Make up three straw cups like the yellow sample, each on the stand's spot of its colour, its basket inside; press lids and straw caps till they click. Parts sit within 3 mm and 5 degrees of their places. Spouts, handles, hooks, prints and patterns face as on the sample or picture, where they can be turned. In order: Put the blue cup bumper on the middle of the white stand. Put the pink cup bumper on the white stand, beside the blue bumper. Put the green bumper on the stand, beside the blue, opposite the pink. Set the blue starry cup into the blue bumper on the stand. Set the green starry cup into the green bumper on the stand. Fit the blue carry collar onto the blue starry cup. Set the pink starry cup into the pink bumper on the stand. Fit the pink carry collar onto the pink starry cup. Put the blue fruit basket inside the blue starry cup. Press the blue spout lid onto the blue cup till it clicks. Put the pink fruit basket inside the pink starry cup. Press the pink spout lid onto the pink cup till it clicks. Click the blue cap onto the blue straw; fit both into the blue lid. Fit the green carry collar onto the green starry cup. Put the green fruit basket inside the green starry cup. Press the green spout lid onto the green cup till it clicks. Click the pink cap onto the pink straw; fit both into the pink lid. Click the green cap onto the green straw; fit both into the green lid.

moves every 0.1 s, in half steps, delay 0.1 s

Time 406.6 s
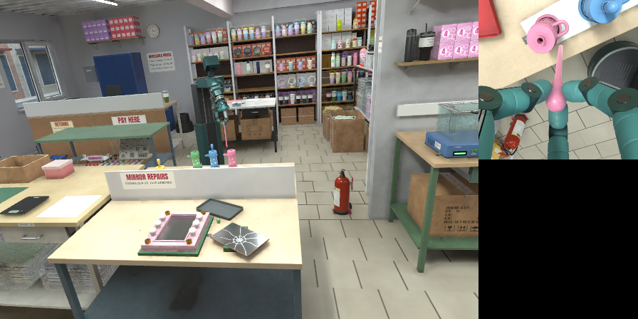C520 R462621763502600497458504591009t500485651i511506650m490506650e449607832

R517500483
R515500484
R515502484
R517502483
R517502483
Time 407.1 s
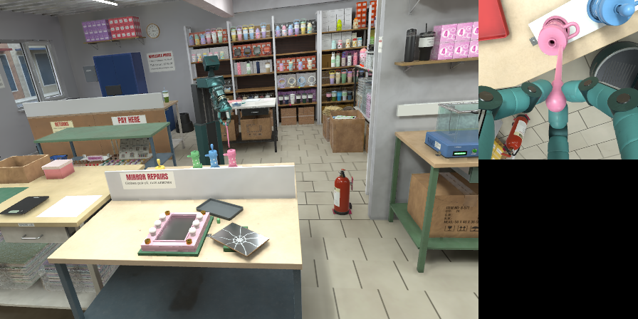C520 R466621759502600497458504591009t500485651i511506650m490506650e452602831

R514502486
R510502492
R505506496
R503510497
R501516497
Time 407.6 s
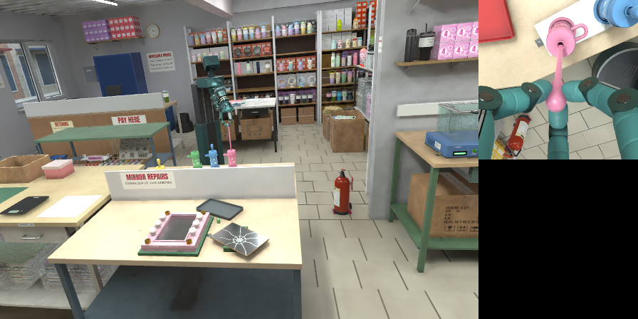C520 R469622757502600497458504591009t500485651i511506650m490506650e453598831

R500520500
R500526500
R500534500
R500546500
R500560500
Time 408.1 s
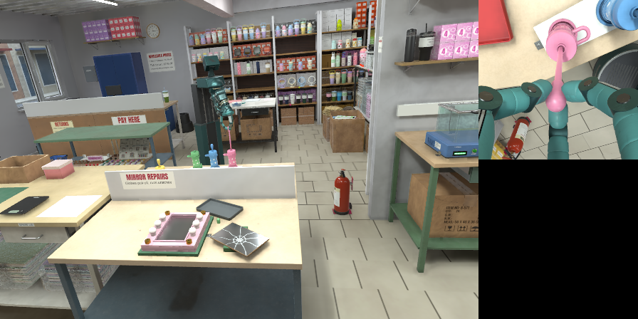C520 R469629756502600497458504591009t500485651i511506650m490506650e453603832

R500568500
R500570500
R501568502
R501568502
R501564502
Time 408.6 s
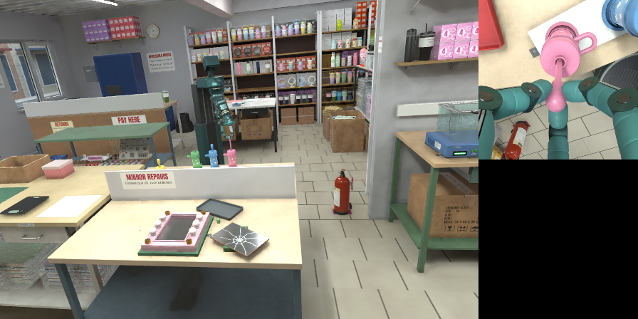C520 R469647756502600497458504591009t500485651i511506650m490506650e453616834

R500556500
R500544500
R500532500
R500518500
hold
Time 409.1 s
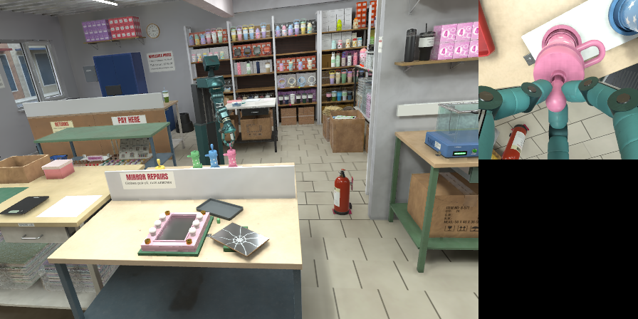C520 R469659756502600496458504591009t500485651i511506650m490506650e453624836

hold
R500504500503500501500t500519490i477486484m523487484
R500502500t500499500i499500500m501500500
Ri501500500m499500500
Rt500499500
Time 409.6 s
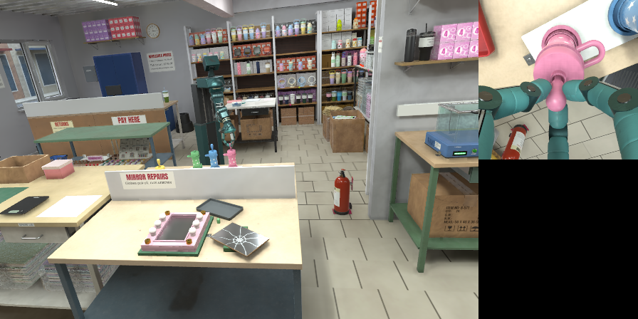C520 R469658756502600497458504591012t500483651i512507651m489507651e453624836

Rt500499499i501500499m499500499
Rt500498500i501501500m499501500
Rt500496500i503502500m497502500
hold
R500496500t500498500i503502500m496502500
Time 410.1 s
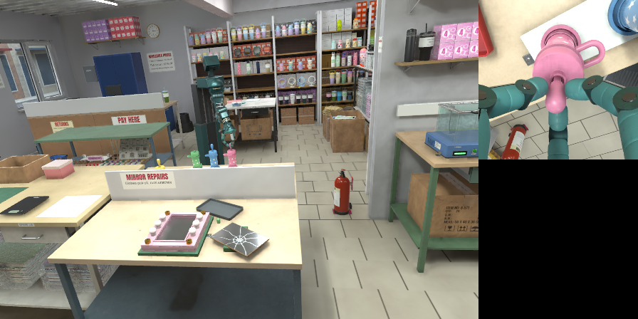C520 R469659756502600497458503591019t500480651i515508651m486508651e453624836

R500482500i503502501m496502501
R500464500t500499501i503502501m496502501
R500442500i503502501m497502501
R500428500t500499501
R500432500m498501501
